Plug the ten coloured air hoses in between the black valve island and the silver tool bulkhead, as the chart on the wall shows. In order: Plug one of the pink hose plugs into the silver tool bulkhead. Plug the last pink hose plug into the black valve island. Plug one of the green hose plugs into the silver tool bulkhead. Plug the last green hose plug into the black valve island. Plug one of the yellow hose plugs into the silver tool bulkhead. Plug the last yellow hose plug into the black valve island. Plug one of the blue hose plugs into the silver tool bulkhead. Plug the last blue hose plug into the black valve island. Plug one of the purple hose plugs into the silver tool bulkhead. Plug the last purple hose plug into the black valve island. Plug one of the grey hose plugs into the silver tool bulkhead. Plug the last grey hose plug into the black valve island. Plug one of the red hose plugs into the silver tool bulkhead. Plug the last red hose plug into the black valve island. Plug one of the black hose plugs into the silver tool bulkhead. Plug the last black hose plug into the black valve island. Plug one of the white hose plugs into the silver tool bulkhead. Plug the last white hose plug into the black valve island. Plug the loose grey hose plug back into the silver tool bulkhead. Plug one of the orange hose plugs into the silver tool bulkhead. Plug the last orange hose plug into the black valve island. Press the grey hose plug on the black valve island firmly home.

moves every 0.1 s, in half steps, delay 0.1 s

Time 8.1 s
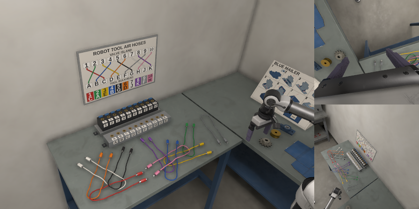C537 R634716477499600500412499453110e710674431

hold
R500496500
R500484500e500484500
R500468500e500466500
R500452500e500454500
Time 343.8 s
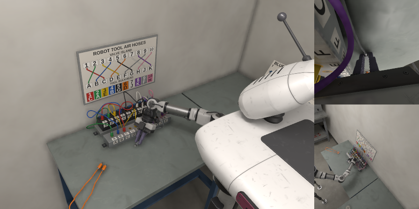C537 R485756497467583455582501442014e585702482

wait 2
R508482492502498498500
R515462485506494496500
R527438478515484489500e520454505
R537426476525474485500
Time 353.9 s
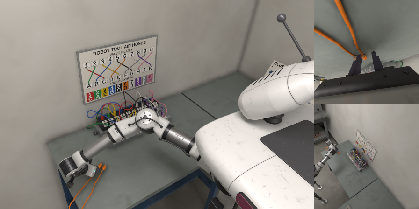C537 R436755449523577560407500536030e498670444

R500504500
hold
hold
R510500495
R518502493
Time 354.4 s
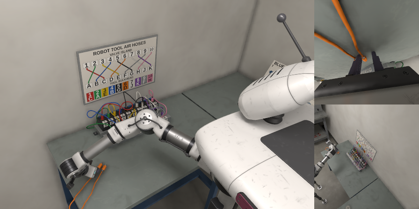C537 R436756449523577560407500536030e498670444

R522502495
R520500499
R513498509
R505498520
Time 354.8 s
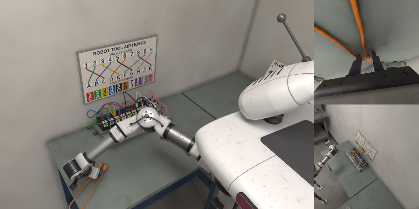C537 R440756448523577560407500536030e499669446

R503498526
R501500524
R501500514
hold
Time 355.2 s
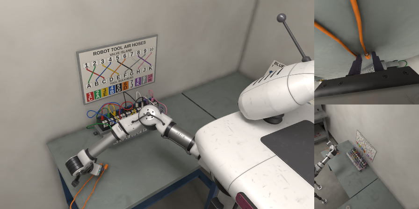C537 R441756453523577560407500536030e501668448

hold
hold
hold
R500500500500500500470
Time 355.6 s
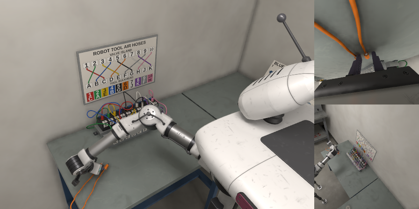C537 R441756453523577560407500536030e501668448

hold
R502500502
hold
hold
hold
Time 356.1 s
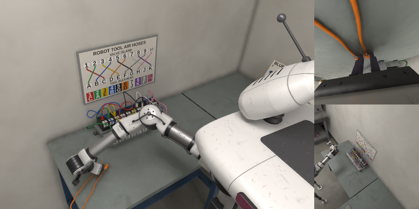C537 R441756453523577560407500536013e502668449

hold
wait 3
R500480500498504500500
R500456500494510502500
R502430504484520507500
